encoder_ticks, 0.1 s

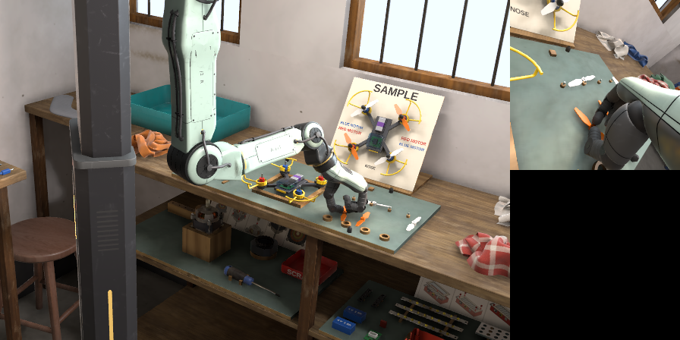R joints -23 -5 99 -24 -64 41, 529 123 15, 3 -1 -100, 97 -23 3, 0, tips 22 41 129, 25 66 131, 8 52 88, -13 49 79. Torso joints 766. Base. Camera -202 -1378 838, 27 88 -40, 96 -27 6
1788,1993,3179,1772,1320,2513,0,22,41,129,25,66,131,8,52,88,-13,49,79,766,0,0,2048

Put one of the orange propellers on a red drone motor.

1783,1987,3204,1776,1303,2504,0,23,46,127,26,62,129,8,52,84,-13,49,75,766,0,0,2048
